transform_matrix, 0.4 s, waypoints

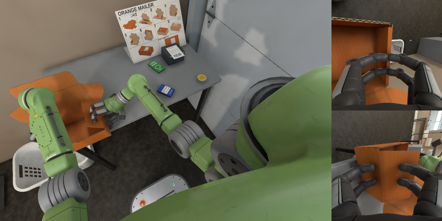R 515 90 890, 1 84 -54, 0 54 84, 47, tips 19 -31 130, 18 31 130, -18 31 130, -18 -31 131. L 541 314 877, 1 43 -90, 0 90 43, 0, tips 19 8 129, 18 -5 130, -18 -6 130, -18 7 129. Base. Camera 90 -34 1515, 45 -24 -86, -47 -88 0
right matrix: -1.000 0.005 0.015 0.515 0.015 0.536 0.844 0.090 -0.004 0.844 -0.536 0.890; gripper: 0.047; thumb: 0.019 -0.031 0.130; index: 0.018 0.031 0.130; middle: -0.018 0.031 0.130; ring: -0.018 -0.031 0.131
left matrix: -1.000 0.004 0.008 0.541 0.007 0.904 0.428 0.314 -0.006 0.428 -0.904 0.877; gripper: 0.000; thumb: 0.019 0.008 0.129; index: 0.018 -0.005 0.130; middle: -0.018 -0.006 0.130; ring: -0.018 0.007 0.129
base: 0.000 0.000 0.000

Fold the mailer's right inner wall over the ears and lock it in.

right matrix: -1.000 0.010 0.011 0.516 0.015 0.781 0.624 0.097 -0.003 0.624 -0.781 0.879; gripper: 0.046; index: 0.018 0.030 0.131; ring: -0.018 -0.032 0.131
left matrix: -1.000 0.008 0.002 0.540 0.008 0.906 0.423 0.315 0.002 0.423 -0.906 0.868; thumb: 0.019 0.005 0.129; index: 0.018 -0.001 0.128; middle: -0.018 -0.001 0.128; ring: -0.018 0.001 0.128
